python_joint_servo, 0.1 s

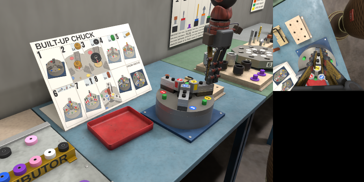R joints -19 -2 38 111 0 32 -61, 427 139 151, 0 0 -100, -99 16 0, 11. Torso joints 205. Camera -93 780 507, 75 -47 -47, -53 -85 1
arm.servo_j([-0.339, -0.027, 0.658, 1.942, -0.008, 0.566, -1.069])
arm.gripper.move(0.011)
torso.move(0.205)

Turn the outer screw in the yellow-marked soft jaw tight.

arm.servo_j([-0.337, -0.028, 0.658, 1.942, 0.009, 0.571, -0.561])
arm.gripper.move(0.008)
